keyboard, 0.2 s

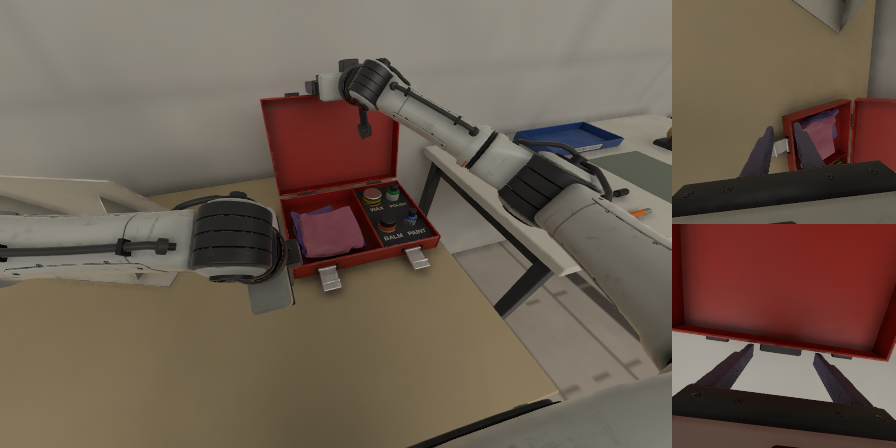R -11 187 696, -28 24 93, -96 0 -28, 110. L -98 386 266, -4 88 48, -26 -47 84, 36. Base. Head -15 45. Camera 503, 0 70 71, 100 0 0

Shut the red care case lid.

R> d1 f3 w13 x14
